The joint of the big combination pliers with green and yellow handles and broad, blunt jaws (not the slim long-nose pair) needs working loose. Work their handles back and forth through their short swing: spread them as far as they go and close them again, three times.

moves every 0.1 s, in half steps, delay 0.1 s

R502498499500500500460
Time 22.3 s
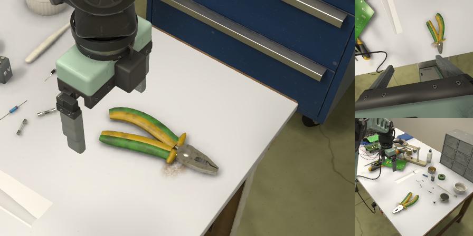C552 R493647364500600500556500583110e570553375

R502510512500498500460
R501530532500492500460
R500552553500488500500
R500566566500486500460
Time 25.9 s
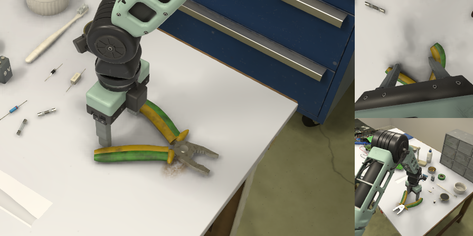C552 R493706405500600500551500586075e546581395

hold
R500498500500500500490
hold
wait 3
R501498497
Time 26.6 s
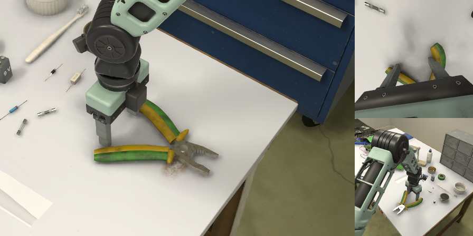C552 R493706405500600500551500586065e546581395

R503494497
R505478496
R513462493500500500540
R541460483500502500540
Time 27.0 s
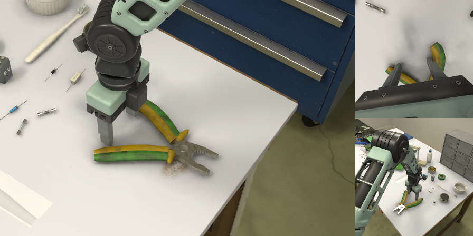C552 R493703404500600500551500586065e547578395

R573472472500502500540
R587488464500504500540
R583500464500504500540
R557504475
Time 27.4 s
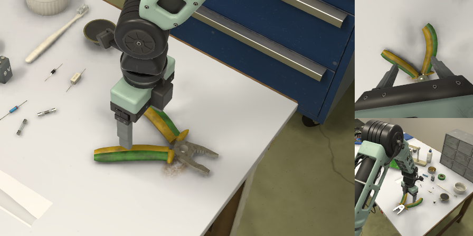C552 R507699399500600500553500585109e554569391

R528502488
hold
R501500497
hold
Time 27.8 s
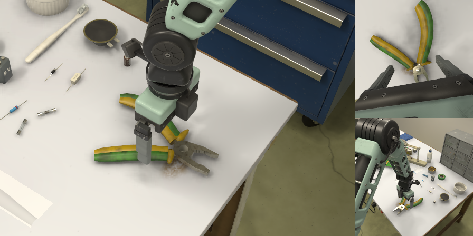C552 R512700397500600500553500585109e555568390

hold
hold
R501510502500498500500
R501524502500494500470
R501530502
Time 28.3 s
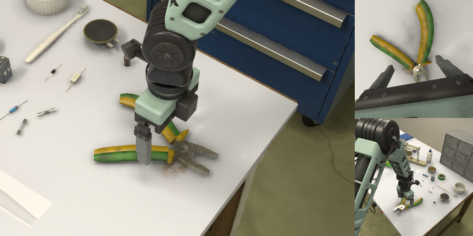C552 R512703397500600500552500586109e553569391

R502526499
R500516500
R502506499
hold
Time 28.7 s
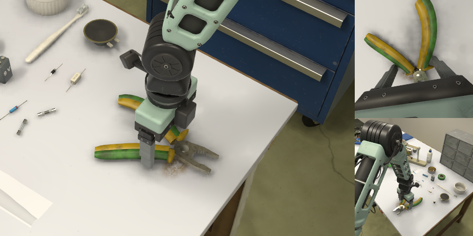C552 R512707397500600500551500586079e551572392

R502498499500500500476
hold
hold
hold
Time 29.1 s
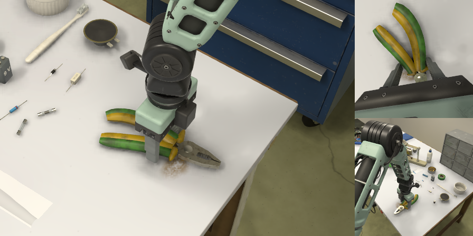C552 R512706397500600500551500586062e551572392

R502498499501500502512
hold
R502498499500500500500
hold
R500496500500498500500
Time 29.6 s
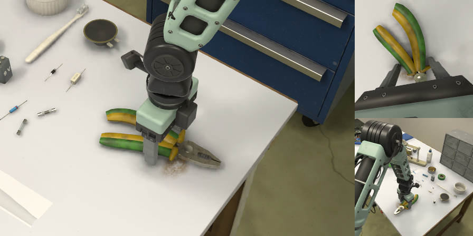C552 R512706397500600500551500586074e551572392

R496478501500492500500
R491462503500486500460
R477464508500480500460
R464478513500478500460
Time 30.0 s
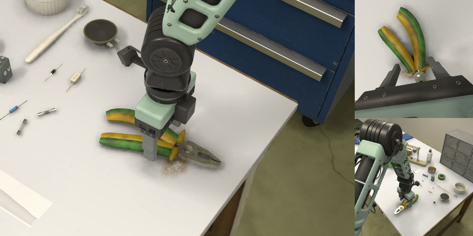C552 R510701398500600500543500590074e554569393

R457488516500478500500
R451490518500478500460
R437496520500472500466
R427504522501468502500
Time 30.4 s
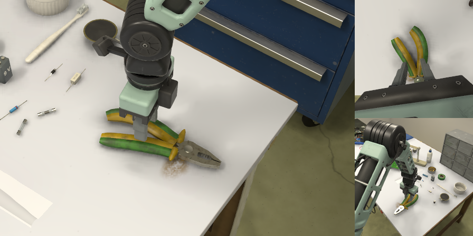C552 R499699402500600500527500596034e551573396

R445506518501474502500
R475502507500486500500
hold
hold
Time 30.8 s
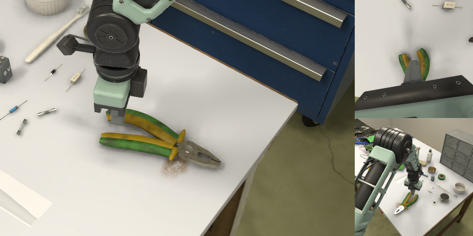C552 R492700404500600500515500599000e548578399

hold
hold
R502498499
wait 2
R502510499
R501522497
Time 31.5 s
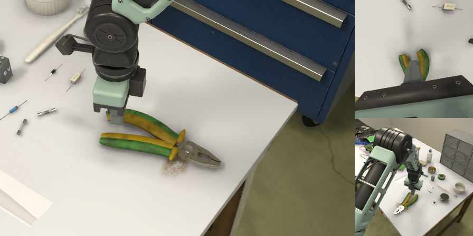C552 R492701404500600500515500599000e548578399

R501530497
R502526499501504502540
R502516499501532502500
R502506499500558500540
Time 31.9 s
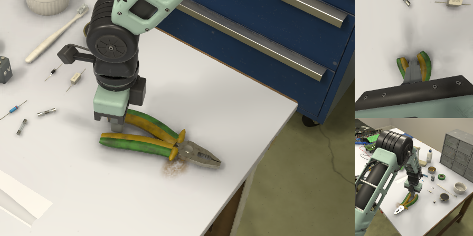C552 R492706405500600500523500597000e546581398

R499498498500548500540
R502498499500520500540
R501498497500504500536
R501498497500500500500
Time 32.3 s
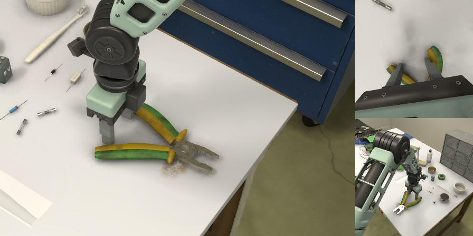C552 R492707404500600500543500590074e545582396

hold
R500498500500500500490
hold
hold
hold
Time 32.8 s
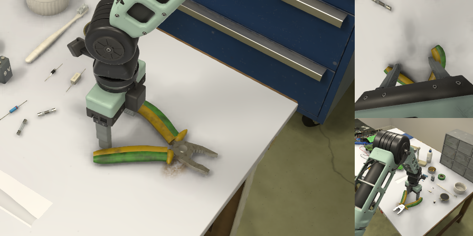C552 R492707404500600500543500590063e545582396

R501494497
R505478496
R514460493501500502540
R544460486501500502540
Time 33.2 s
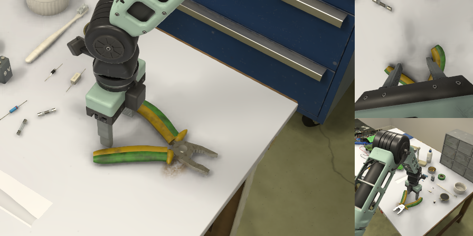C552 R492704404500600500543500590064e547579396

R573472478500502500540
R591490474499504498540
R586500473500504500513
R559504481
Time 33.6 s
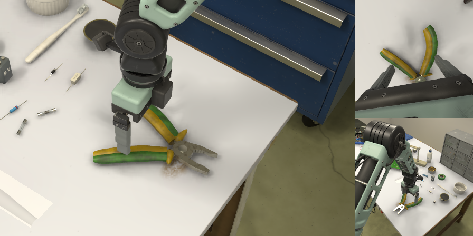C552 R509700399500600500545500589109e554569393

R528502488
hold
hold
hold
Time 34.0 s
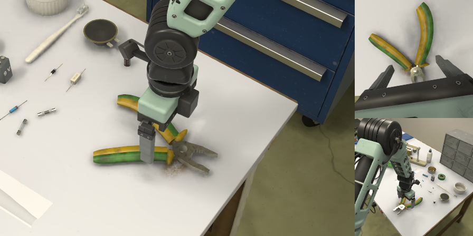C552 R512700398499600500545500589109e555568392

R501502496500506500500
R501508491500508500500
R501512491500506500500
R502516495500502500470
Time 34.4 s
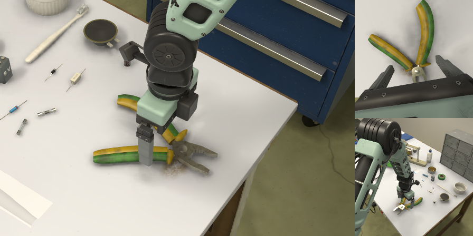C552 R512702397500600500549500587109e554569391

R501522497
R501524497
R500516500
hold
